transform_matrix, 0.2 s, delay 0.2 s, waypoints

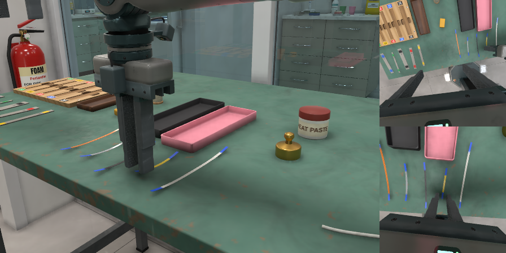R 488 43 23, 0 0 -100, 0 -100 0, 24. L 467 340 250, 0 0 -100, 0 -100 0, 128. Camera 157 -372 272, 69 63 -34, 67 -74 -2
right matrix: 1.000 -0.002 0.002 0.488 -0.002 -1.000 0.000 0.043 0.002 0.000 -1.000 0.023; gripper: 0.024
left matrix: 1.000 0.000 -0.002 0.467 0.000 -1.000 -0.002 0.340 -0.002 0.002 -1.000 0.250; gripper: 0.128

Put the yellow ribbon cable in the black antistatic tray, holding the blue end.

right matrix: 1.000 0.000 -0.001 0.488 0.000 -1.000 -0.001 0.043 -0.001 0.001 -1.000 0.014
left matrix: 1.000 0.000 0.000 0.467 0.000 -1.000 -0.001 0.340 0.000 0.001 -1.000 0.250
